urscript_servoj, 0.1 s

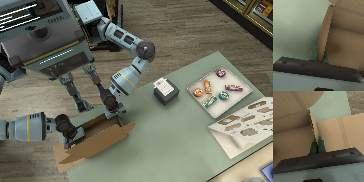R joints 123 25 -125 107 -129 58 -79, 547 -120 803, 49 -1 -87, -1 -100 0, 2. L joints 109 34 -106 110 -130 71 -93, 521 134 803, 42 0 -91, 0 -100 0, 9. Torso joints 403. Base. Camera 833 140 1703, -44 17 -88, 48 88 -7
servoj([2.1500, 0.4333, -2.1809, 1.8613, -2.2510, 1.0155, -1.3785]) # right
rq_move(249) # right
servoj([1.9055, 0.5962, -1.8501, 1.9265, -2.2606, 1.2322, -1.6203]) # left
rq_move(233) # left
set_torso([0.403])
set_base([0.000, 0.000, 0.0000])

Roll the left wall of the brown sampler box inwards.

servoj([2.1498, 0.4331, -2.1807, 1.8567, -2.2504, 1.0124, -1.3814]) # right
rq_move(196) # right
servoj([1.8878, 0.5893, -1.8602, 1.9133, -2.2868, 1.2155, -1.6119]) # left
rq_move(236) # left
set_base([0.000, 0.000, -0.0001])
